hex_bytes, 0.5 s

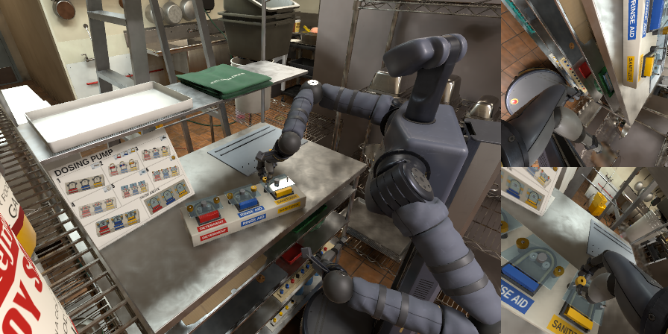R 51 646 892, 0 100 0, -53 0 85, 13, tips 15 34 124, 24 63 126, 6 61 125, -10 43 56, -22 42 51. L 245 719 616, 52 5 85, 46 -86 -23, 96, tips 15 12 123, 21 -106 124, 4 -106 125, -13 -107 122, -28 -104 102. Base. Camera 771, -1 56 83, 100 1 0

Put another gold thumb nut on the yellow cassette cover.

7FD7DB8AD7FC81C7E6FFF81C8077FF800800800800800800800800800800800800800800800800800800000800800800800800800800800800800800800800800800800800800
